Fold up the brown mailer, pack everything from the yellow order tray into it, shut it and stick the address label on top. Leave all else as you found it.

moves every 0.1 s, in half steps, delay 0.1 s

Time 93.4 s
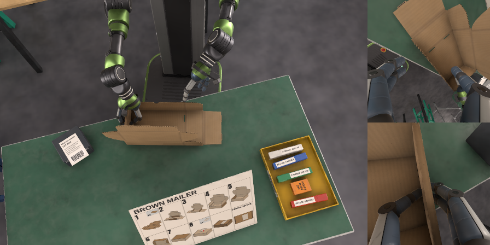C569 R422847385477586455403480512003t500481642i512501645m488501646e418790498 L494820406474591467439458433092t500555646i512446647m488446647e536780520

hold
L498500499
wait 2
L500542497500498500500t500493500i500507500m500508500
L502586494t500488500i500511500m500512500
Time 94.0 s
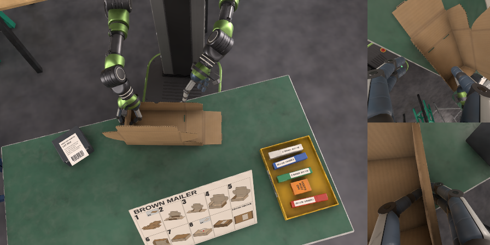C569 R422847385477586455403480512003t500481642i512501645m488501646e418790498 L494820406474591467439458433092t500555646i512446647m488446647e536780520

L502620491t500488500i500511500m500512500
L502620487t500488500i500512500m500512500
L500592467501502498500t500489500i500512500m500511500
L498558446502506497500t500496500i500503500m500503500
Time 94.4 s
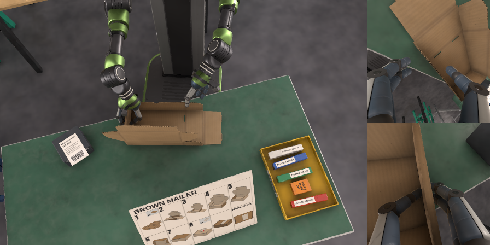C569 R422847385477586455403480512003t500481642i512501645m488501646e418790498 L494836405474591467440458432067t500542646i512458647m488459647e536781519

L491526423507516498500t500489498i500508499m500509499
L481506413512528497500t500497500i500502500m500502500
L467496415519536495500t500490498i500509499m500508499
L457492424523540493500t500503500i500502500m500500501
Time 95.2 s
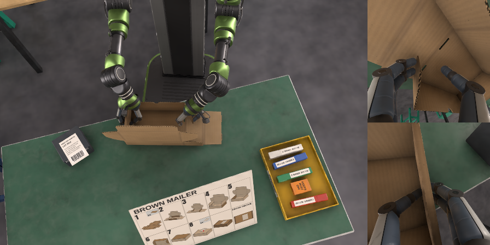C569 R422847385477586455403480512003t500481642i512501645m488501646e418790498 L484842384472596495418474449051t500534645i512468646m488465647e528791479

L439496494531542496500m500502499
L436496502530542497500
L436496512528542499500m500504499
L436496522526538499500m500504500
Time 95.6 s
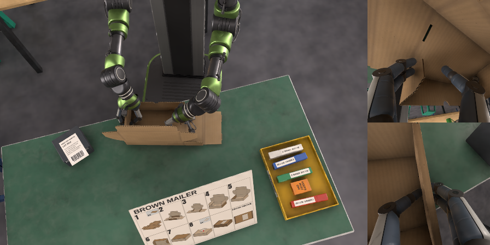C569 R422847385477586455403480512003t500481642i512501645m488501646e418790498 L475842384476596517407483466051t500534645i512468646m488465647e524789462

L441498535520528500500
L445502546m500503500
R498516503 L456504547m500503500
L471502538
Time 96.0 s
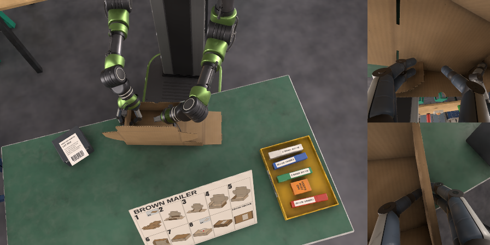C569 R422847385477586455403480512003t500481642i512501645m488501646e418790498 L465842389480593530403486479050t500534645i512468646m488467647e521788458

L503500502497494500500
L534498468494490501500m500501500
L560498450487482500500
L572498449482474501500m500499500
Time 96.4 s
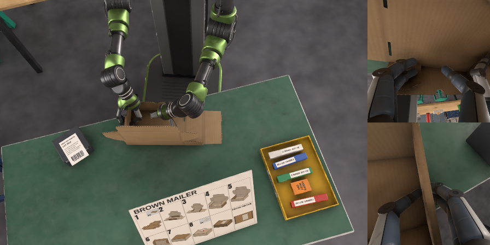C569 R422847385477586455403480512003t500481642i512501645m488501646e418790498 L466842390479594528404486476049t500534645i512468646m488469647e522789460

L575500464477466500500
L571498476473464502500m500498500
L560486488467474507500
L548472496462486511500
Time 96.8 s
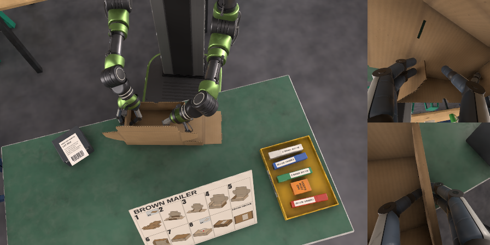C569 R422847385477586455403480512003t500481642i512501645m488501646e418790498 L478841383474596512410481462049t500534645i512468646m488468647e526790469

L537460501456498514500
L533454503453504515500
L532450501452508516500
L532452501452510516500
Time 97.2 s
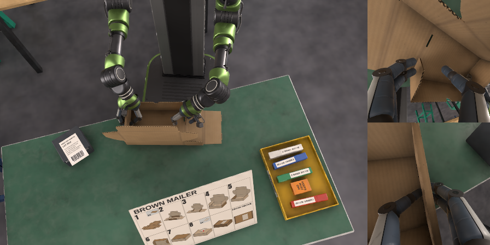C569 R422847385477586455403480512003t500481642i512501645m488501646e418790498 L484835382467593488413464467050t500534645i512468646m488468647e528791482

L534460498455514513500
L535474494457518510500
L537490488461526505500
L538502483463532502500
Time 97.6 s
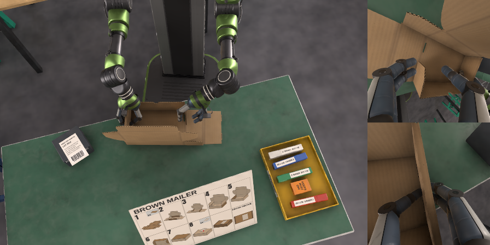C569 R422847385477586455403480512003t500481642i512501645m488501646e418790498 L490829382458585468414452485050t500534645i512468646m488467646e528790488

L540510480466536499500
L541512479467536497500
L541514479467538497500
L541514479467538497500
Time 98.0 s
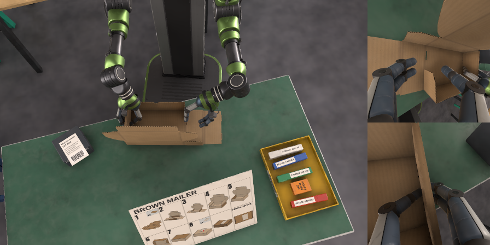C569 R422847385477586455403480512003t500481642i512501645m488501646e418790498 L495829379452578461413451508050t500534645i512468646m488467647e527790484

L541514479468538496500
L540516477468538496500
L533522467467536490500
L524528458467536487500
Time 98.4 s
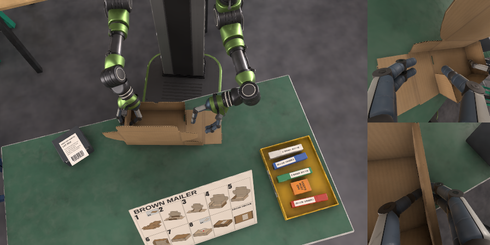C569 R422847385477586455403480512003t500481642i512501645m488501646e418790498 L502832375444571458417456536050t500534645i512468646m488467646e528791476

L514536448468534483500
L509542442469532479500
L504546438468532476500
L496544439470530477500
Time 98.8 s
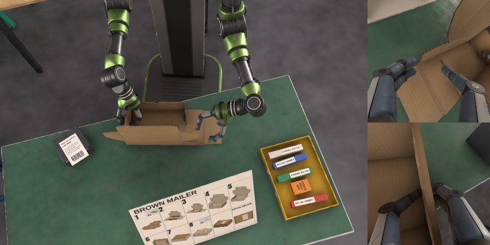C569 R422847385477586455403480512003t500481642i512501645m488501646e418790498 L506838366441568456425474561050t500534645i512468646m488467647e532789461

L468540456476522482500
L437534480486514489500
L426520514
L433504542498500499500
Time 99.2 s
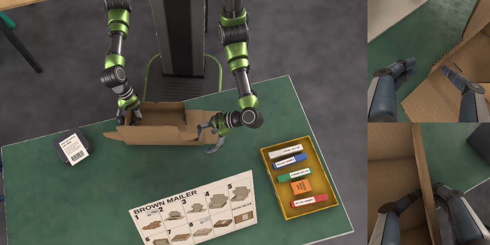C569 R422847385477586455403480512003t500481642i512501645m488501646e418790498 L502844359442567454431489572050t500534645i512468646m488467646e532787455

L452496569502494504500
L462492587504490508500
L453492595505488514500
L431488591503486515500
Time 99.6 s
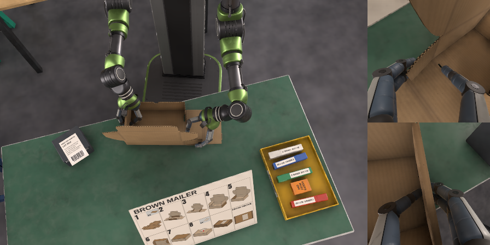C569 R422847385477586455403480512003t500481642i512501645m488501646e418790498 L492844370442567453429488570051t500534645i512468646m488466647e529790470

L405486566499486517500
L394484537499488517500
L418488515498492513500
L454494505
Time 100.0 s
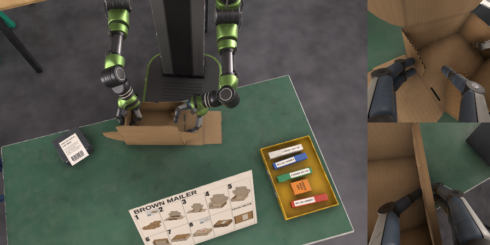C569 R422847385477586455403480512003t500481642i512501645m488501646e418790498 L478842380440562449426481564051t500534645i512465647m488467647e528791481

Li500503500
hold
L498500499i500503500
L498500499500500500500
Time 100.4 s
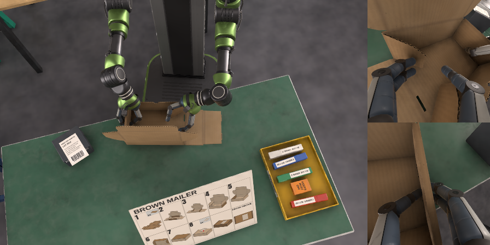C569 R422847385477586455403480512003t500481642i512501645m488501646e418790498 L474841381439560448425479563050t500534645i512467647m488467647e528791482

hold
L486500489
L462500474500498503500
L446500456499496504500
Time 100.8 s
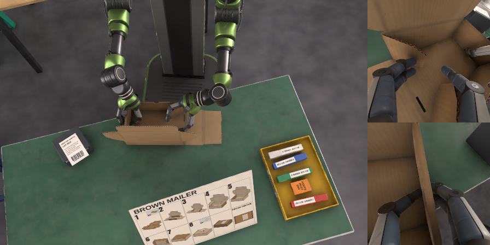C569 R422847385477586455403480512003t500481642i512501645m488501646e418790498 L472841379439560448425479563050t500534645i512468647m488467647e528791480

L443502449
L460502460
L488502483500500500500i500499500
L522500517501502498500
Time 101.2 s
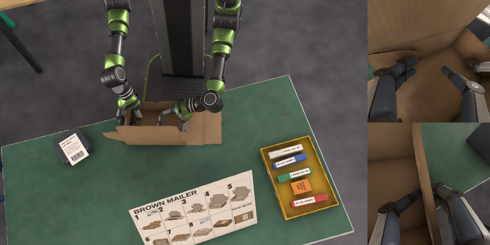C569 R422847385477586455403480512003t500481642i512501645m488501646e418790498 L465842373439559447425478562049t500534645i512469647m488467647e527790474

L555498547500504497500
L581498559504504495500i500498500
L598496550506504495500i500498500
L601486529517500498500
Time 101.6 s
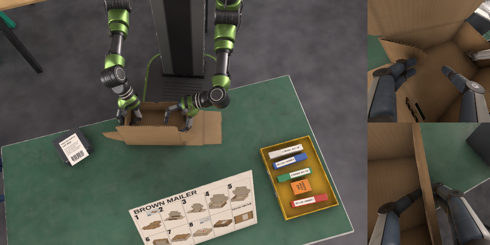C569 R422847385477586455403480512003t500481642i512501645m488501646e418790498 L476841380439561449425479563050t500534645i512467646m488467647e528791481

L595474517529494505500
L584460511537486511500
L578452509543482516500
L564458508538484513500
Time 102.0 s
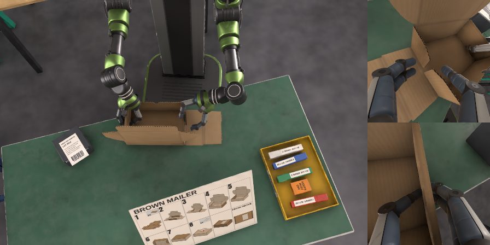C569 R422847385477586455403480512003t500481642i512501645m488501646e418790498 L489837383439566456424467556050t500534645i512467646m488467647e528791482

L539472505
L518488503
hold
hold
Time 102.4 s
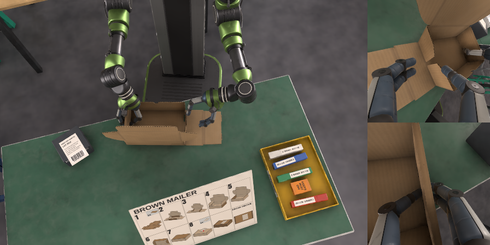C569 R422847385477586455403480512003t500481642i512501645m488501646e418790498 L496833384438568461423457547050t500534645i512467646m488467647e527791481

hold
L517498501513490500500
L536496502526480499500
L550496503536472499500
L554496506540470500500
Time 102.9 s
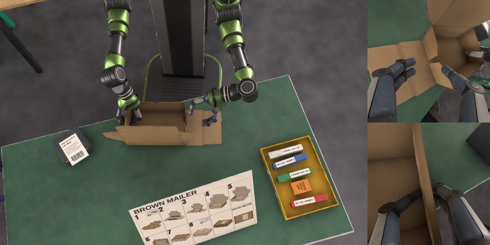C569 R422847385477586455403480512003t500481642i512501645m488501646e418790498 L501832384441573464419452535050t500534645i512467646m488467647e527791481

L554496506540468500500
L555494504541468499500
L556494505541468499500
R498514503503500500500 L558498504538470499500
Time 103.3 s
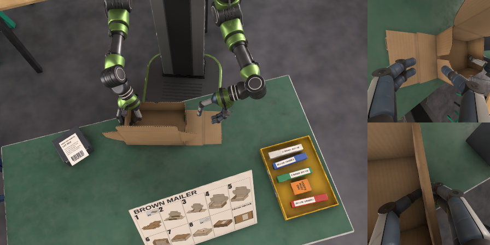C569 R422847385477586455403480512003t500481642i512501645m488501646e418790498 L509832385446579471416447512050t500534645i512467646m488467647e527791481

R496508502504496495500 L560516500531476499500
R496502502502494487500 L561538496521484499500
R494498501503490477500 L552552494
R493494500500488467500 L538552493
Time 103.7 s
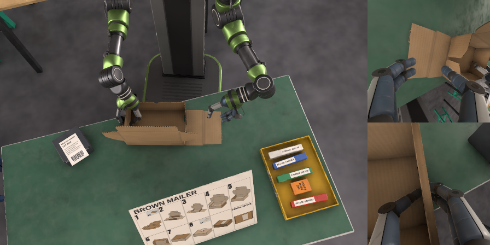C569 R422847385484588455401486509003t500480642i512501645m488501646e418790497 L520836385450584478415447491050t500534645i512467646m488467647e528791477

R492492501499486459500 L517542498
R489492502498486456500 L503530500
R490494503498490463500t500515495i500488494m500486493 L490520503
R493496502498494473500t500518493i500487494m500485492 L480512503
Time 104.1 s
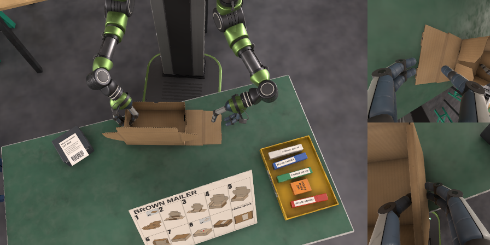C569 R421846385507589455400509502004t500478643i512499645m488500645e419790494 L522842384450584478415448491050t500534645i512467646m488467647e529791476

Ri500488494 L465506503
R497498500499498494500t500519492 L450502502500498500500
R502500501500500503500 L448500503
R504500501502502511500 L450500502
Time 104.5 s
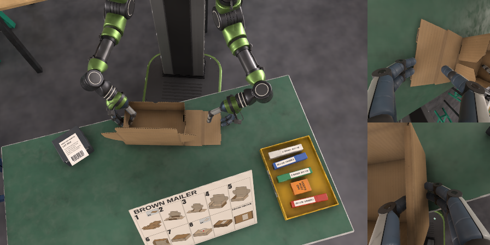C569 R420846384513588454401514500004t500478643i512499645m488500646e419790493 L516843384451584478415448490054t500534645i512467646m488460647e528791477

R510504503502508524500 L463500502m500511499
R515506504502512534500 Lm500518499
R519506505503514542500 L484506505m500524500
R519504505502514544500t500515494i500484492m500481490 Lm500529499
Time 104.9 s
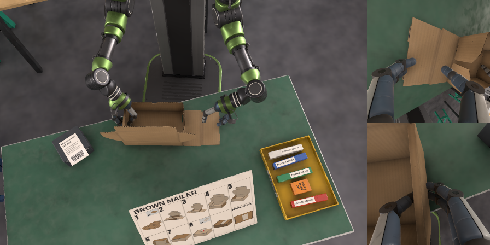C569 R420846384498589455400500505004t500482643i512502646m488503647e419790494 L512842384453586478414450490060t500534645i512467646m488448646e528791479

R518502503500510533500 Lm500533499
Ri500481490m500479489 Lm500536498
Lm500540496
R508502503m500479489 Lm500542495
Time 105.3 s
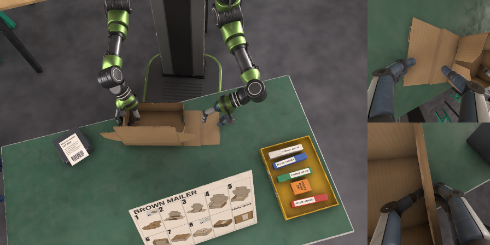C569 R421847384479587456402482511003t500484642i512504647m488504648e418790497 L513842384453586478413451491059t500534645i512467646m488450646e528791479

Lm500545493
Lm500546492
Rt500511495 Lm500547490
L488504503m500548489
